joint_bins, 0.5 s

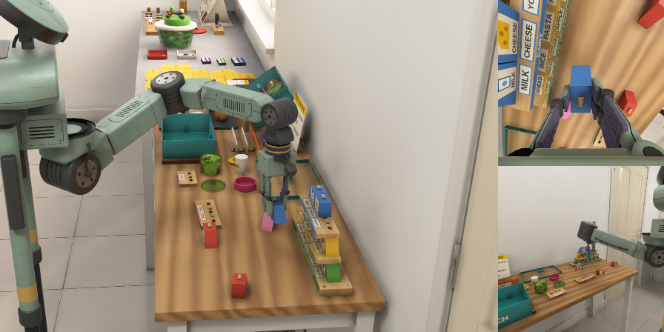R joints -41 108 85 99 71 92 22, 722 -91 124, 0 0 -100, -99 -16 0, 31. Torso joints 592. Base. Camera 218 -1609 926, 25 88 -40, 96 -26 3

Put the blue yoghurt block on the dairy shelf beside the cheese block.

182 144 124 51 122 158 174 0 128 128 128 128
